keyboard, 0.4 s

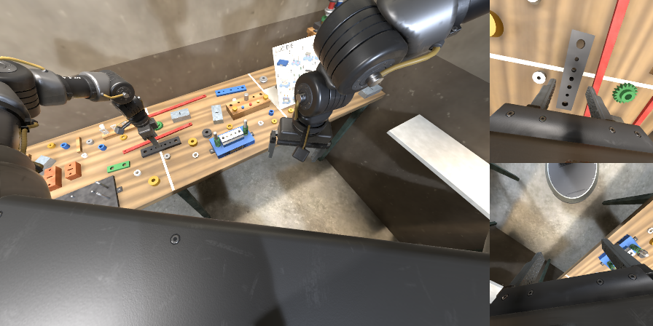R 133 401 245, 0 100 0, -99 0 12, 110. L -416 634 471, 0 100 0, -44 0 90, 58. Base. Camera 699, 0 88 48, 100 0 0

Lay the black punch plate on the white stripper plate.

L> f4
